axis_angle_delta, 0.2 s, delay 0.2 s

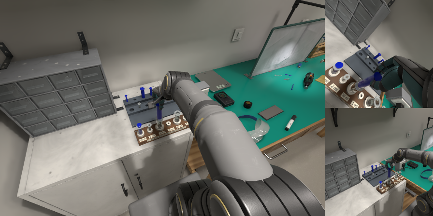R 414 -38 172, 5 -1 -100, 100 -1 5, 17, tips 13 23 104, 20 52 105, 6 53 105. Base. Head -24 46. Camera 12 126 602, 63 -28 -72, -41 -91 0

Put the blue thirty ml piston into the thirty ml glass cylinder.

position: 0.0 0.0 -0.9; gripper: 0.2; thumb: 0.1 0.7 -0.2; index: -0.1 -0.4 -0.1; middle: 0.0 -0.4 -0.1
